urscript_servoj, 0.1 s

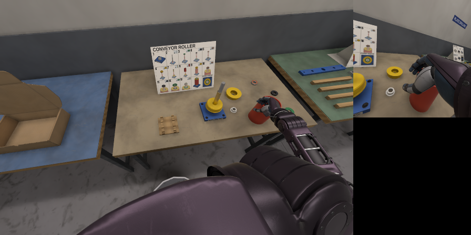R joints -45 42 42 103 40 -22 50, 330 -548 182, 58 7 -81, 55 -76 34, 35, tips 13 16 104, 18 63 105, 3 63 106, -10 64 102, -23 65 92. Torso joints 767. Base. Camera 113 -28 693, 49 -18 -85, -36 -93 0
servoj([-0.7771, 0.7257, 0.7305, 1.7897, 0.6906, -0.3901, 0.8753])
rq_move(145)
set_thumb([0.013, 0.016, 0.104])
set_index([0.018, 0.063, 0.105])
set_middle([0.003, 0.063, 0.106])
set_ring([-0.010, 0.064, 0.102])
set_little([-0.023, 0.065, 0.092])
set_torso([0.767])
set_base([0.000, 0.000, 0.0000])

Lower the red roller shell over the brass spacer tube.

servoj([-0.7562, 0.7195, 0.7818, 1.8128, 0.5639, -0.5285, 0.8555])
rq_move(144)
set_thumb([0.013, 0.015, 0.104])
set_ring([-0.010, 0.063, 0.102])
